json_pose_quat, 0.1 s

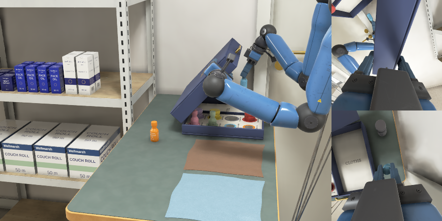R 398 -463 143, 45 -1 -89, -3 -100 0, 22. L 463 -11 273, -1 -100 0, 75 0 67, 68. Base. Camera 311 1544 661, 22 -92 -33, -97 -22 -2
{"right": {"position": [0.398, -0.463, 0.143], "rotation": [0.002, 0.973, -0.016, 0.232], "gripper": 0.022}, "left": {"position": [0.463, -0.011, 0.273], "rotation": [0.645, 0.646, 0.287, -0.291], "gripper": 0.068}, "base": [0.000, 0.000, 0.000]}

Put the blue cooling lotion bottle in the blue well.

{"right": {"gripper": 0.019}, "left": {"position": [0.489, -0.013, 0.290], "rotation": [0.629, 0.626, 0.326, -0.325]}}
